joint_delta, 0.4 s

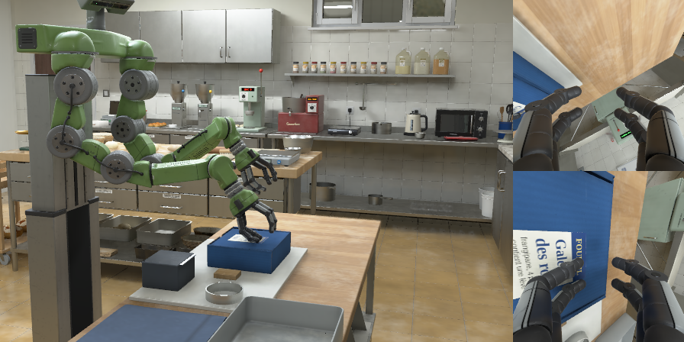R joints -22 -12 61 47 5 -72 43, 625 -32 112, 61 1 -79, 79 4 61, 40, tips 19 -29 146, 18 28 147, -18 28 147, -18 -28 146. L joints 3 -16 39 103 30 -107 -89, 554 237 213, 61 10 -79, 37 85 39, 50, tips 19 33 146, 18 -33 146, -18 -33 147, -18 33 147. Torso joints 834. Base. Camera 1080 -1699 591, -27 95 -16, 96 28 1

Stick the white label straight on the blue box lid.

R501424527551495496500507t499494502i500500500m500500500r500499500 L500498502502501498501501t500500500i500500500m500500500r500500500 B500500500
